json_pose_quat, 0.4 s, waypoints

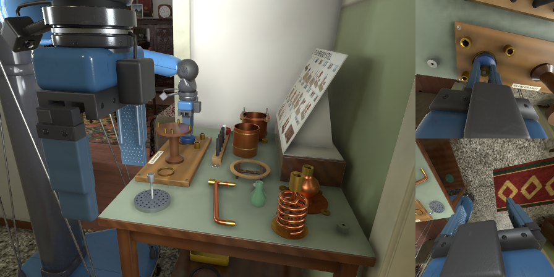R 475 -542 1043, 0 0 -100, 0 -100 0, 94. L 370 165 840, 0 0 -100, -1 -100 0, 22. Base. Camera 613 -764 1176, -17 92 -35, 98 19 2
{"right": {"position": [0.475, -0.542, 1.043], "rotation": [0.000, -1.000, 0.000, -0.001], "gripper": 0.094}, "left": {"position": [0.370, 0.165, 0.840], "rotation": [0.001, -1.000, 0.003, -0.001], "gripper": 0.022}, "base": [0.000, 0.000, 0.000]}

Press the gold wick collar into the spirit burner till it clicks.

{"right": {"position": [0.478, -0.541, 1.042], "rotation": [0.000, -1.000, 0.000, 0.000]}, "left": {"position": [0.369, 0.166, 0.839], "rotation": [0.000, -1.000, 0.003, 0.002], "gripper": 0.000}}
